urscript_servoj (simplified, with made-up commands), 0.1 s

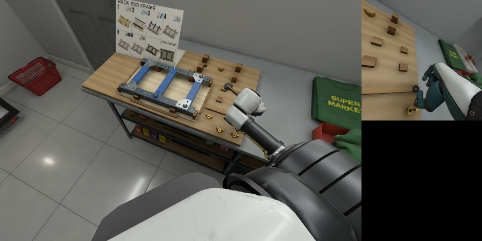R joints -16 40 109 0 -89 91, 315 -499 72, 1 0 -100, 20 -98 0, 16, tips 17 25 106, 17 69 108, 6 44 74, -10 41 66, -21 39 60. Torso joints 440. Base. Head -26 57. Camera 52 -36 709, 48 -23 -84, -44 -90 0
servoj([-0.2802, 0.6936, 1.9055, 0.0077, -1.5569, 1.5911])
rq_move(212)
set_thumb([0.017, 0.025, 0.106])
set_index([0.017, 0.069, 0.108])
set_middle([0.006, 0.044, 0.074])
set_ring([-0.010, 0.041, 0.066])
set_little([-0.021, 0.039, 0.060])
set_torso([0.440])
set_base([0.000, 0.000, 0.0000])
set_head([-0.4514, 1.0009])

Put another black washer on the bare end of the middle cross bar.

servoj([-0.2953, 0.6927, 1.8973, 0.0125, -1.5569, 1.6219])
rq_move(211)
set_index([0.017, 0.069, 0.107])
set_middle([0.006, 0.043, 0.074])
set_ring([-0.010, 0.041, 0.065])
set_little([-0.021, 0.039, 0.059])
set_base([0.000, 0.000, 0.0001])
